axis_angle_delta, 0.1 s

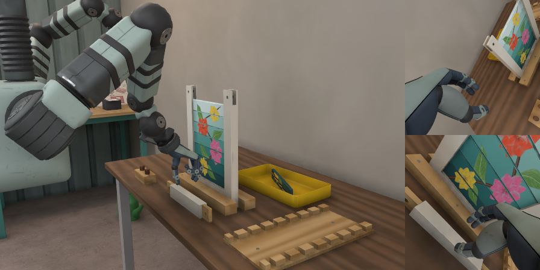R 446 -36 84, 1 0 -100, 100 1 1, 40, tips 12 13 105, 20 66 106, 5 66 106, -8 34 55. L 446 271 385, -1 0 -100, -94 34 1, 30, tips 13 -18 104, 20 -61 105, 5 -61 105, -8 -34 55. Base. Camera 20 -910 422, 47 86 -21, 87 -49 -3

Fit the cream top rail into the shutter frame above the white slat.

right position: 0.0 -0.1 -2.2; rotation: -0.42 0.91 -0.08 0.1; gripper: 4.0; thumb: 0.0 0.0 0.0; index: 0.0 0.0 0.0; middle: 0.0 0.0 0.0; ring: 0.0 0.0 0.0
left gripper: 3.0; thumb: 0.0 0.1 0.0; index: 0.0 0.0 0.0; middle: 0.0 0.0 0.0; ring: 0.0 0.0 0.0
base: 0.0 0.0 0.0
